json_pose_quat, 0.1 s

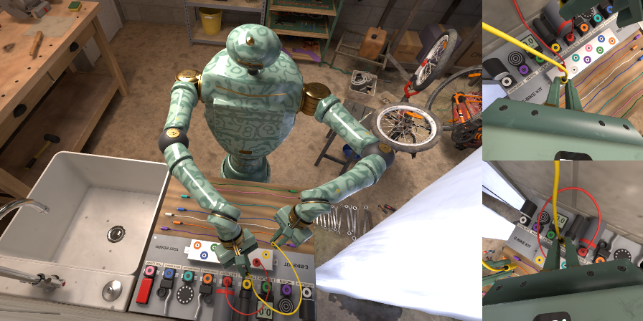R 685 57 203, 44 36 -82, 64 -77 1, 11. L 585 145 188, 34 -37 -86, -75 -66 0, 11. Base. Camera 823 40 997, -55 -5 -83, -13 99 3
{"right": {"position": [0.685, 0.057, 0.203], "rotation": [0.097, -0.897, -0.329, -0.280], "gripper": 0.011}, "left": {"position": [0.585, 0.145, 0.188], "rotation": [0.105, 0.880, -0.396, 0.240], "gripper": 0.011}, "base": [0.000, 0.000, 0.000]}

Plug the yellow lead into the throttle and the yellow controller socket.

{"right": {"position": [0.688, 0.061, 0.148], "rotation": [0.103, -0.891, -0.330, -0.295], "gripper": 0.000}, "left": {"position": [0.585, 0.137, 0.143], "rotation": [0.124, 0.867, -0.398, 0.273], "gripper": 0.000}}
